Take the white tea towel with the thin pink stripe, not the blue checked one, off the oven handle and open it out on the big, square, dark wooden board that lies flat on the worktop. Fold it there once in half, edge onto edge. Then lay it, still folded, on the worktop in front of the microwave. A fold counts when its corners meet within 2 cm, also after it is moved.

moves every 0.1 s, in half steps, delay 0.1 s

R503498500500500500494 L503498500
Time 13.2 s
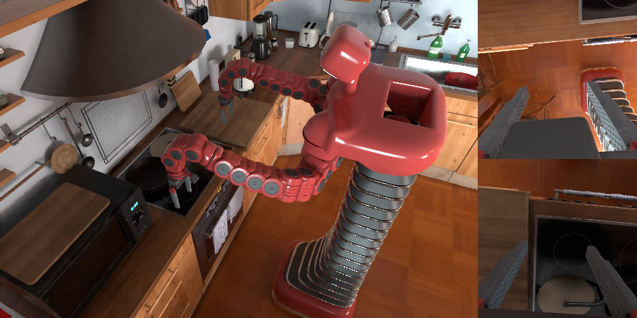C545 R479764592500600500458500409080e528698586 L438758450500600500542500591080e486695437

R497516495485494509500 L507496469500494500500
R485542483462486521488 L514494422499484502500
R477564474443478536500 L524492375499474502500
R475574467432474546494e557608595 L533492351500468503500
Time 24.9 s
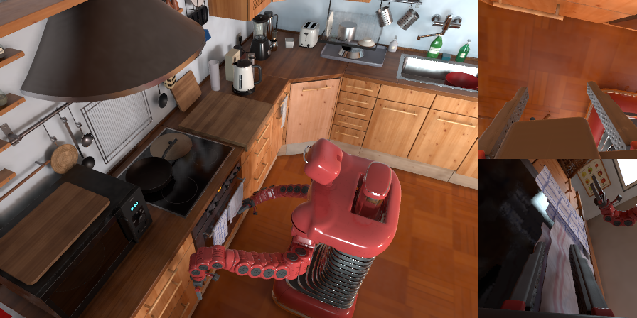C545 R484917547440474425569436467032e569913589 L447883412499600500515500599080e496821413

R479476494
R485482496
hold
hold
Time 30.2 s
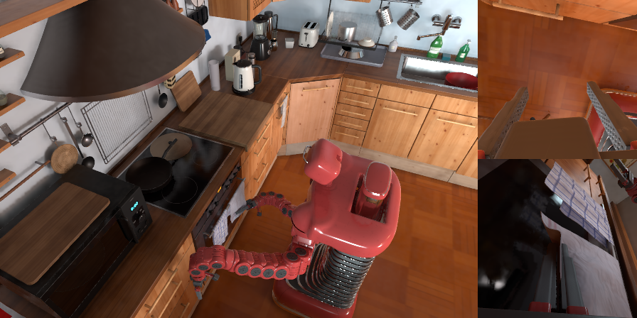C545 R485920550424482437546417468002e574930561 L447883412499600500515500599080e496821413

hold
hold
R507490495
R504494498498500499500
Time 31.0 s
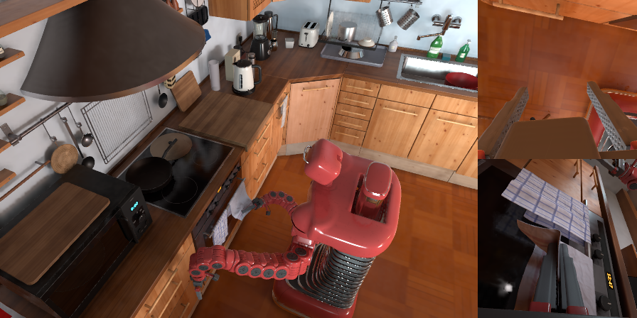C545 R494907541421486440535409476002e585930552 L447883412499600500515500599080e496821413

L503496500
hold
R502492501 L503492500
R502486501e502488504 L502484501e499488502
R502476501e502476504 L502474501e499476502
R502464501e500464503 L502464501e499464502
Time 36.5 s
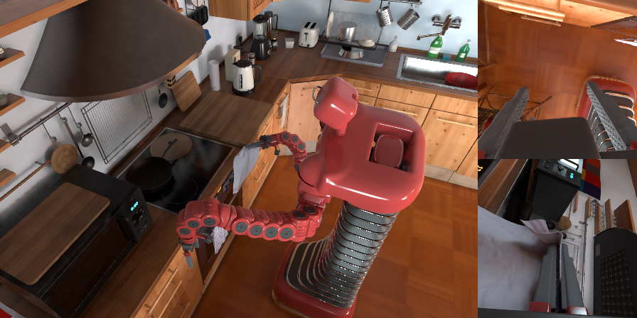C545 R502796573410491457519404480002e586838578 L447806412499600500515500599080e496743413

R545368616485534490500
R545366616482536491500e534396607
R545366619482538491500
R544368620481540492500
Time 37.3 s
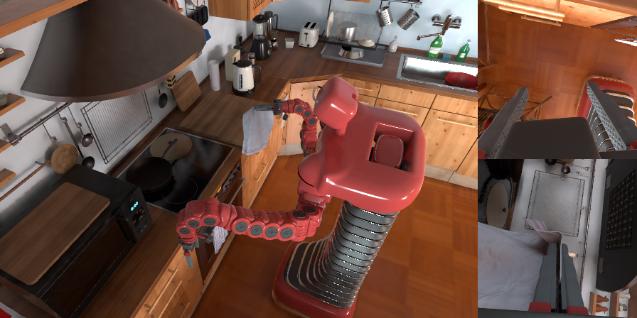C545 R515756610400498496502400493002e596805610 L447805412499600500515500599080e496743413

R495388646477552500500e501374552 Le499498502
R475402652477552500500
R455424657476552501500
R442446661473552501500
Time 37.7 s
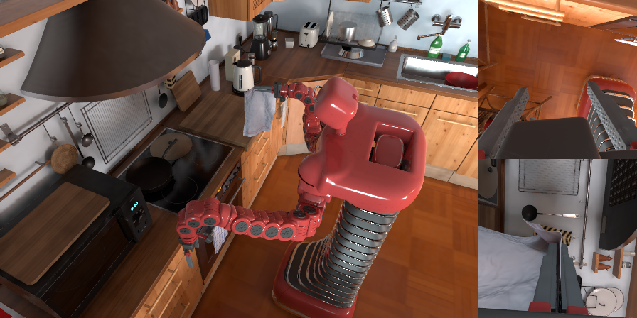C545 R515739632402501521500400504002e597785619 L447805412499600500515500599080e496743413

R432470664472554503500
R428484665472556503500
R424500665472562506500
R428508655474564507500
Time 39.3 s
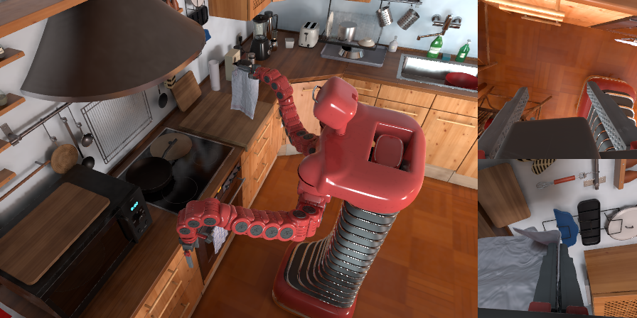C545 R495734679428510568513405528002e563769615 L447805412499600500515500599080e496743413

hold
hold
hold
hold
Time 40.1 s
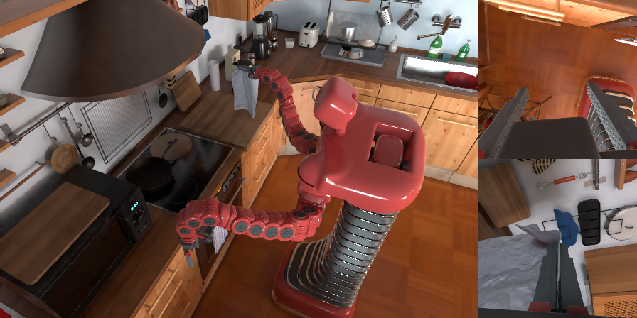C545 R495734679428510568513405528002e563769615 L447805412499600500515500599080e496743413

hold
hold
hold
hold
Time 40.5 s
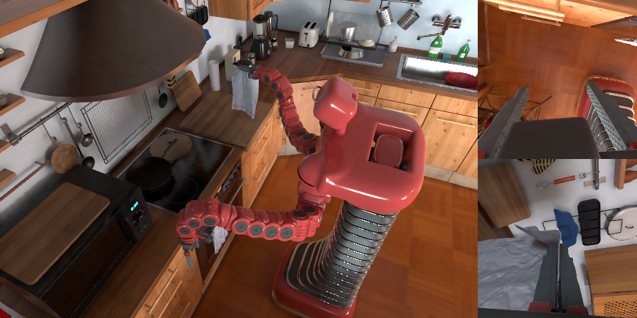C545 R495734679428510568513405528002e563769615 L447805412499600500515500599080e496743413

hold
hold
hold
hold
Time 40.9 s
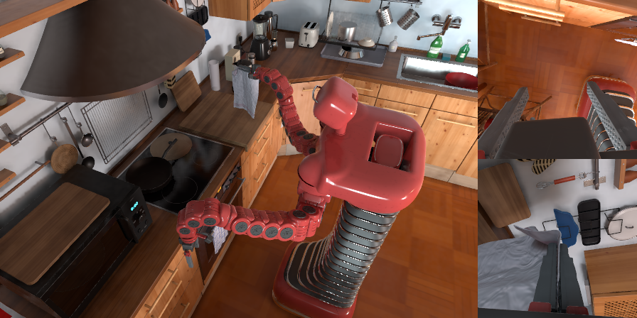C545 R495734679428510568513405528002e563769615 L447805412499600500515500599080e496743413

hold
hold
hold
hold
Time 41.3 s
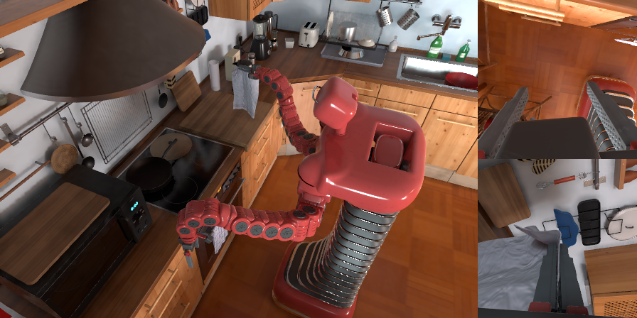C545 R495734679428510568513405528002e563769615 L447805412499600500515500599080e496743413

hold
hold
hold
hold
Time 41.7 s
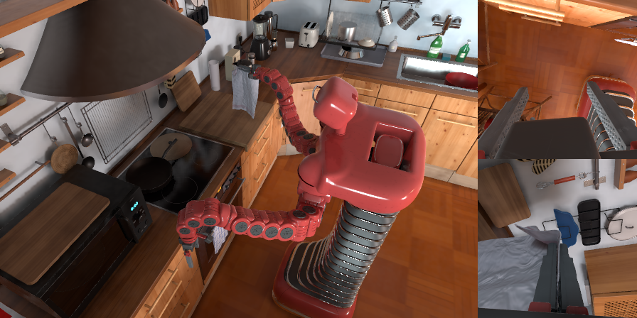C545 R495734679428510568513405528002e563769615 L447805412499600500515500599080e496743413

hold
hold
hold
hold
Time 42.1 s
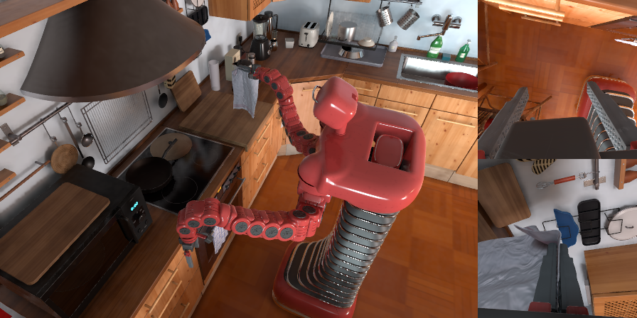C545 R495734679428510568513405528002e563769615 L447805412499600500515500599080e496743413

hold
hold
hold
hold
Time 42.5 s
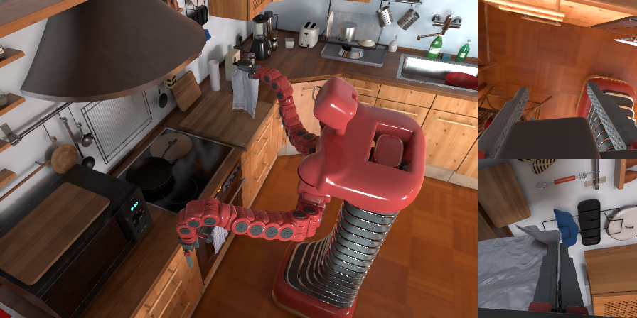C545 R495734679428510568513405528002e563769615 L447805412499600500515500599080e496743413

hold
R518500535505502497500
R532504572513502493500
R550504610520502491500
R561504629523500490500
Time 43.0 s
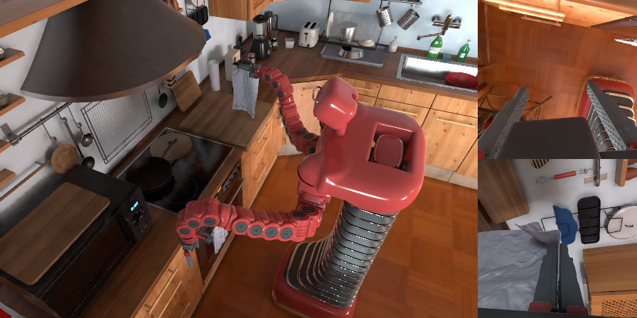C545 R497734684428510569511404525002e564769617 L447805412499600500515500599080e496743413

R563508628520502491500
R559510612517502495500
R537522569507502498500
R518542525497502503500
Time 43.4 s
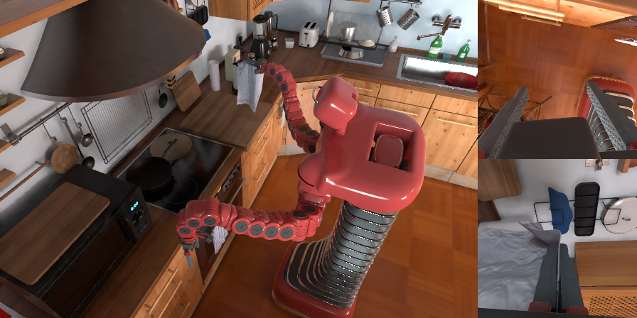C545 R505736703429506570506401515002e569768624 L447805412499600500515500599080e496743413

R493574474482500509500
R473604432470500515500
R461624399459500519500
R452644379451500522500
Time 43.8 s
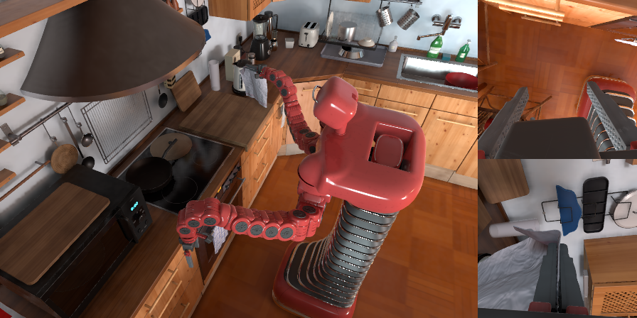C545 R505747700429509570511403524002e571775624 L447805412499600500515500599080e496743413

R449648366447498524500
R447646359447498524500
R446640356447498524500
R445634352448498523500
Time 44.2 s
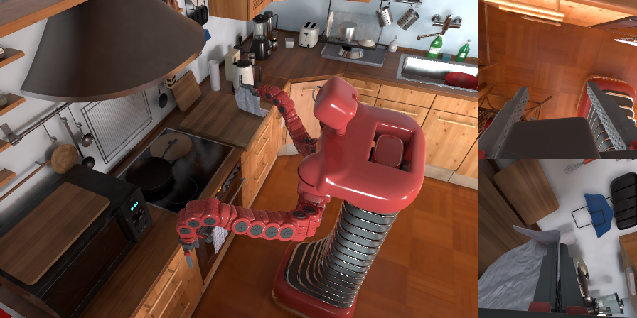C545 R496769680427517567523415547002e573792615 L447805412499600500515500599080e496743413

R441630347444498524500
R438628342443498526500e469592411
R437624339440498526500
R441616347443500526500
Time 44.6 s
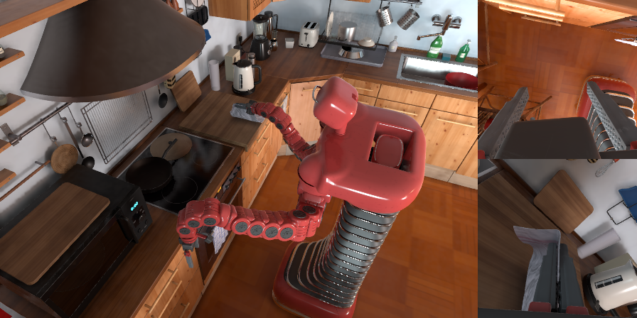C545 R487790656424526560532435569002e570807603 L447805412499600500515500599080e496743413

R458584386456500519500
R477548433473500511500
hold
hold
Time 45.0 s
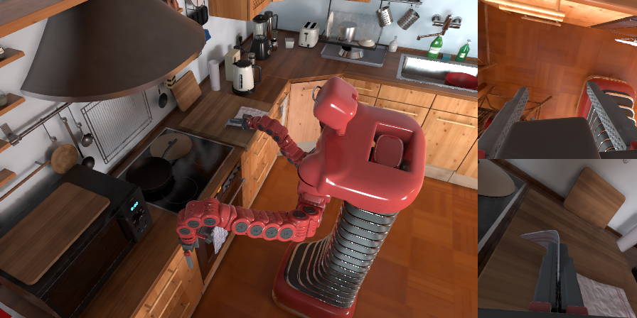C545 R480803639421531554538455581002e565818590 L447805412499600500515500599080e496743413

hold
hold
hold
hold
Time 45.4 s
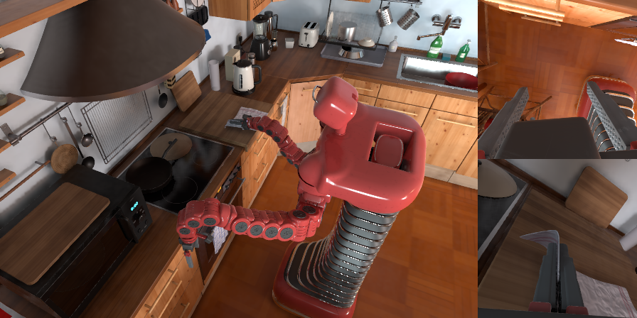C545 R480804638421531553538456582002e565819589 L447805412499600500515500599080e496743413

hold
R494518479499500502500e489518473
R483536458496500502500e475536441
R475552441495500503500e465548415
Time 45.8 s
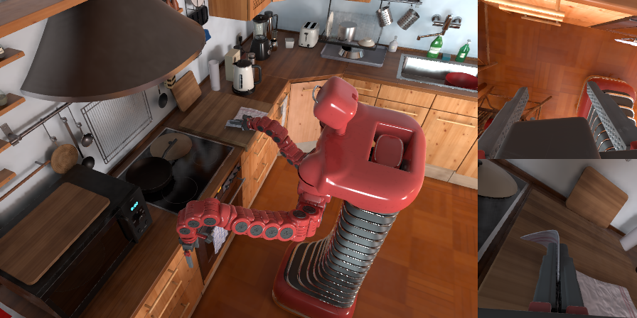C545 R479805637421531553538456582002e565819588 L447805412499600500515500599080e496743413

R475558439e464550404
R478558444503500500500e472546408
R482552455512500494500e480540417
R488542467523500490500
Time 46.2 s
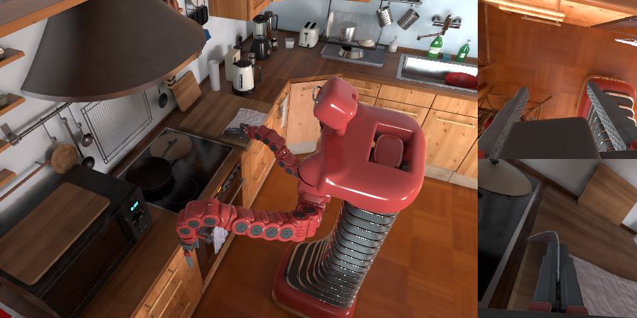C545 R475814628421531553538457582002e560827575 L447805412499600500515500599080e496743413

R492534478533500485500
R497520487545500480500
R501504496557500474500
R503496500565500470500
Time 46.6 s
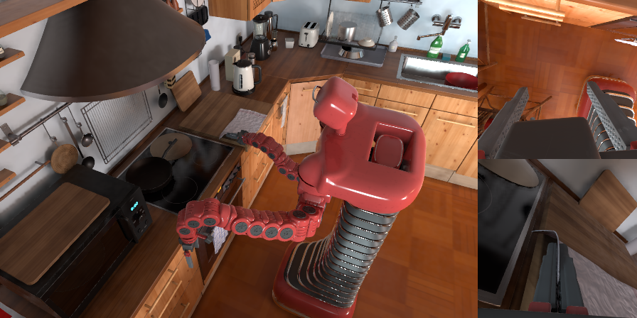C545 R474819624423527558533440573002e560832567 L447805412499600500515500599080e496743413

R503488503568500470500
R502486504568500470500e521512515
R503486503569500469500e523508519
R503486503569500469500
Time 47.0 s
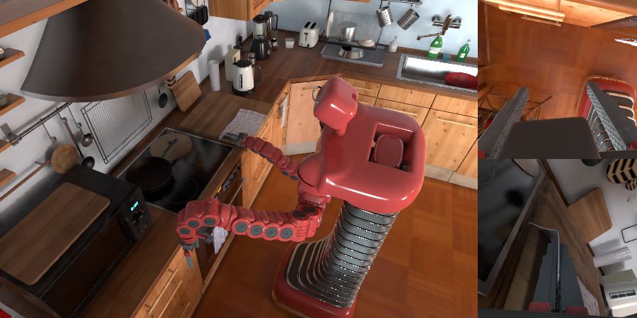C545 R474818625427518566521414546002e562834567 L447805412499600500515500599080e496743413

R504484501567498472514
R504488501549500478500
hold
hold
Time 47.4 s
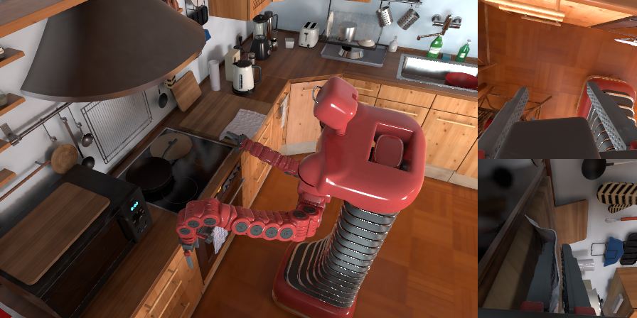C545 R474816625429506570507402516016e566835570 L447805412499600500515500599080e496743413

R503496500
R517498495
R531498487502498501500
R538498479504496498500
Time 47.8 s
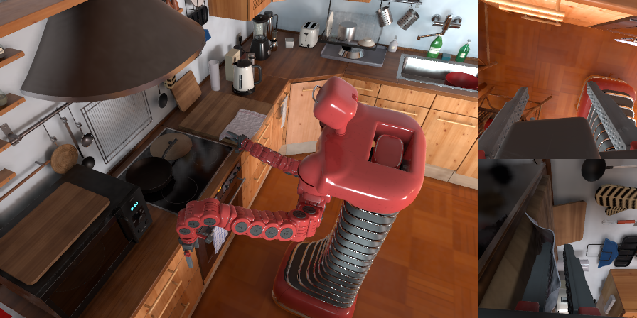C545 R475816624429505570506401513016e567835570 L447805412499600500515500599080e496743413

R531498471507490495500
R513500464512482489500
R497504462518478484524
R492504468516480487500
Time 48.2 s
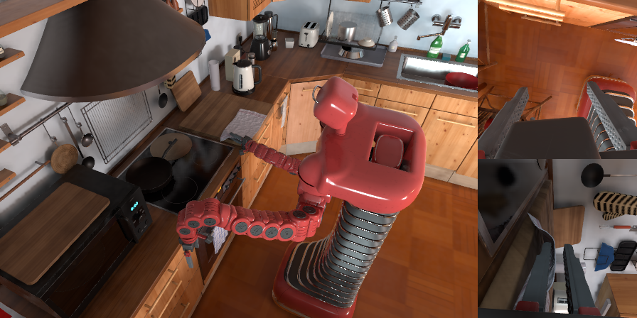C545 R479816620425505566501400509016e573836570 L447805412499600500515500599080e496743413

R494504479509488492540e516490518
R499506492503494497540e510496510
R501508498501498498540
R503506500500498500531
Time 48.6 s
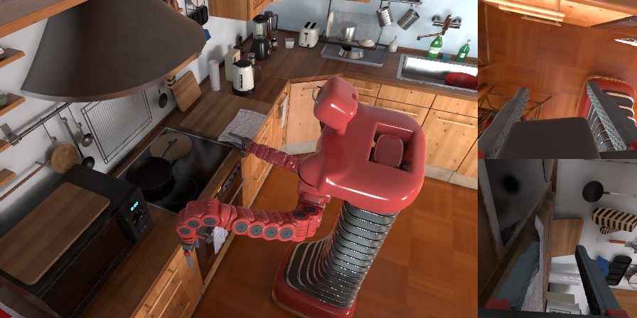C545 R477817616421505561496400503056e577835573 L447805412499600500515500599080e496743413

hold
R503500500500500500500
hold
hold
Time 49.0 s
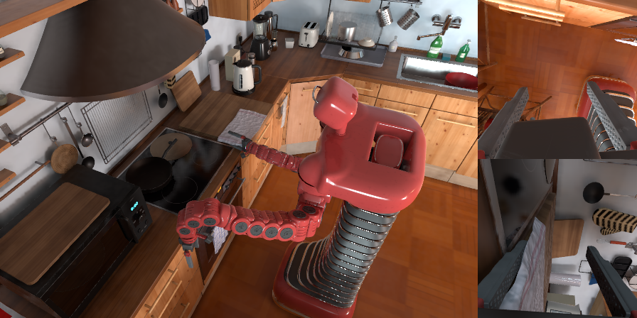C545 R477818616421505561496400503080e577835573 L447805412499600500515500599080e496743413

hold
hold
R503498503500500500460
hold
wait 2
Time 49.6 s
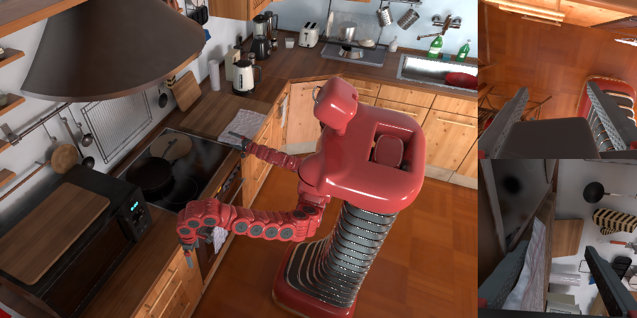C545 R477818616421505561496400503069e577835573 L447805412499600500515500599080e496743413

hold
hold
R502500501500500500480
R503506503
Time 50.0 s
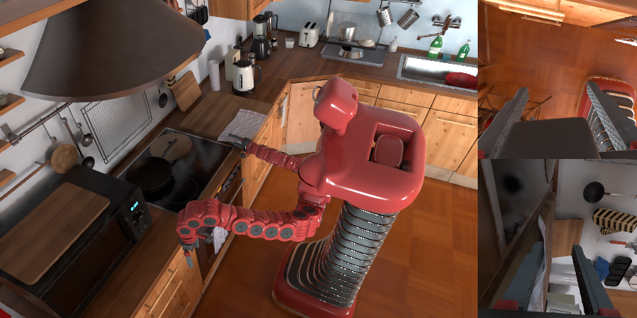C545 R477818616421505561496400503040e577835573 L447805412499600500515500599080e496743413

R503512505500500500482
R507518508
R507518511499500502494
R508514512
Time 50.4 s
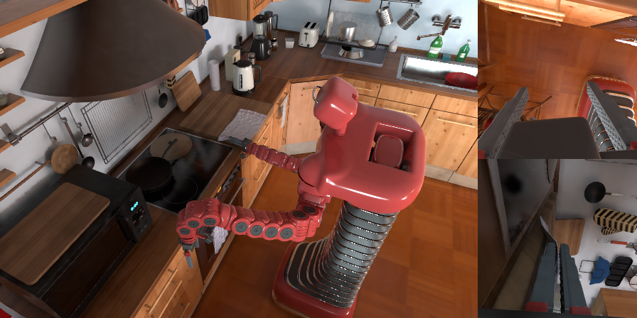C545 R478819617421505561496400503006e577836573 L447805412499600500515500599080e496743413

R507506513
R507502511500500500500
hold
hold
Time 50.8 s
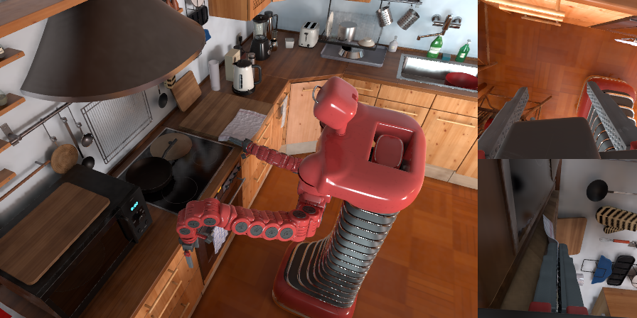C545 R478821619421505561496400503002e578837573 L447805412499600500515500599080e496743413

hold
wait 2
R487480469481500511500
R472462436460500521500e447494454
R458446409445502530500e423490430
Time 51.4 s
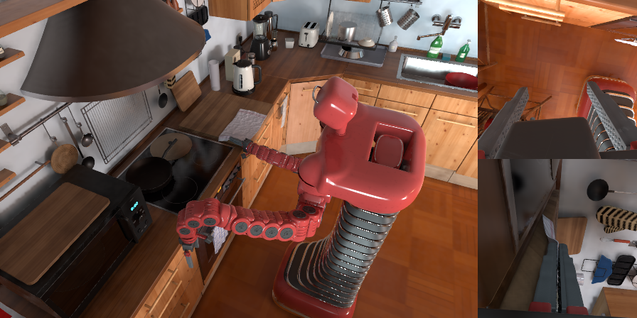C545 R478821618421505561497400505002e578837573 L447805412499600500515500599080e496743413

R454440398437502534500e412482418
R452436394435502535500
R454436398433502536500
R463442416432502533500e415468392
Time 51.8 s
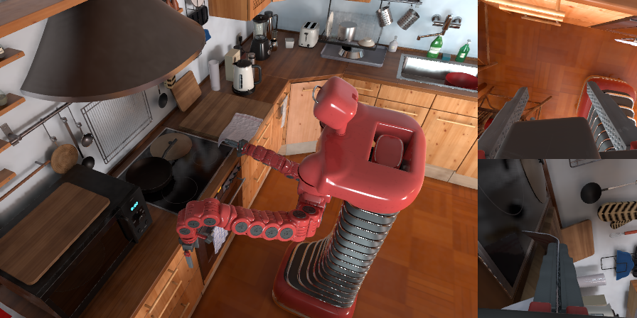C545 R471813604420510559514407535002e566835561 L447805412499600500515500599080e496743413

R474440440434502534500e426460404
R494442482432502533500
R511444524432500533500
R529442562432500533500
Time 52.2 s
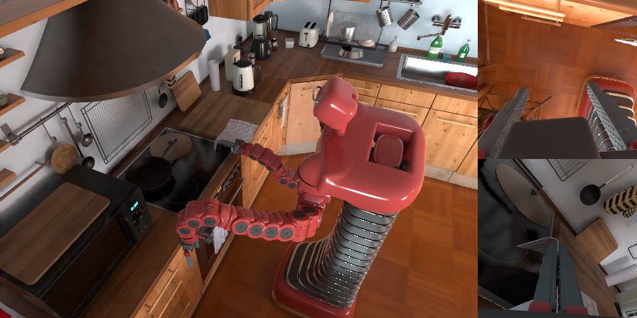C545 R466804593418517555529429564002e554830546 L447805412499600500515500599080e496743413

R539444588432500533500
R545446601434500531500
R547448605434500531500e480436566
R550458607436500528500e486440574
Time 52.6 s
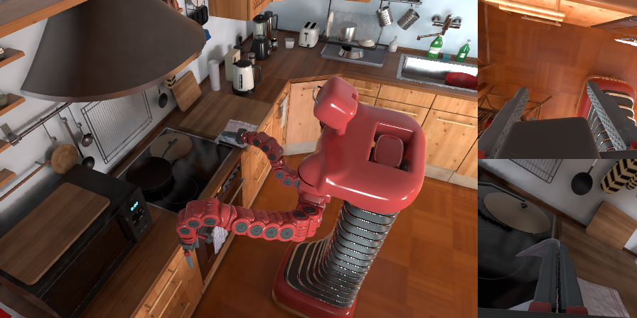C545 R470796604415521548539463584002e550821550 L447805412499600500515500599080e496743413

R551468608442502527500e494446580
R552490611447500524500
R552508614454500522500
R552522617458500520500
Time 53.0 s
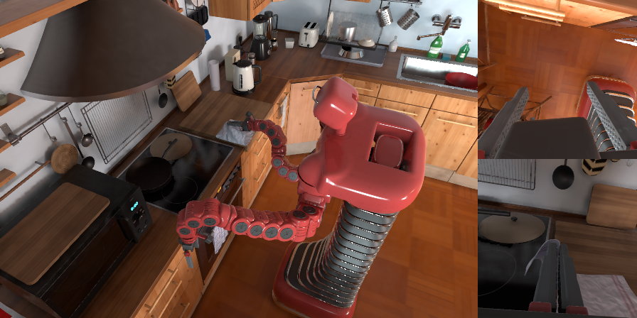C545 R477791620412523541542498591002e548813561 L447805412499600500515500599080e496743413

R550528610462500518500
R539520583472500513500
hold
hold
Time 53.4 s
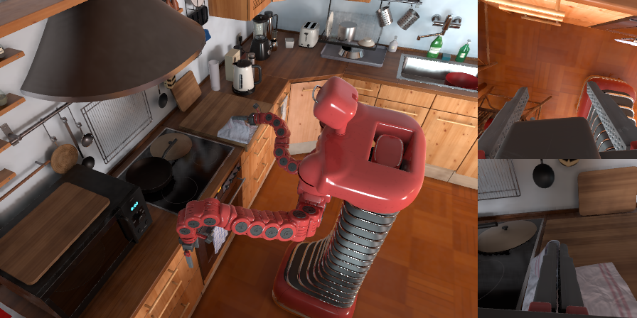C545 R484795637409522536541521589002e553810574 L447805412499600500515500599080e496743413

hold
hold
hold
hold
